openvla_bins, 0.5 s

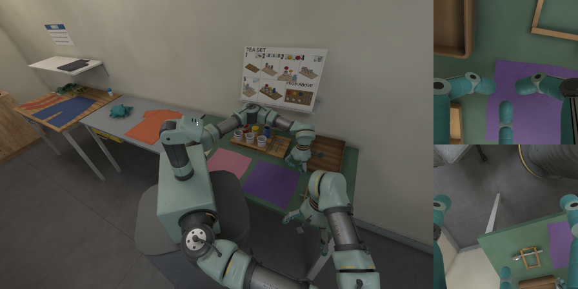R 323 287 671, 12 74 66, -18 -64 75, 142, tips 0 -82 147, 71 41 147, -71 41 147. L 433 122 1034, 13 74 66, 14 64 -75, 27, tips 0 21 132, 19 -11 133, -19 -11 133. Base. Camera 892, -13 -74 -66

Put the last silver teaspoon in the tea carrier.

128 128 128 128 128 128 255 128 128 128 128 128 128 128 128 128 137 165 94 137 174 170 49 128 128 128 128 128 128 128 128 128 128 128 128
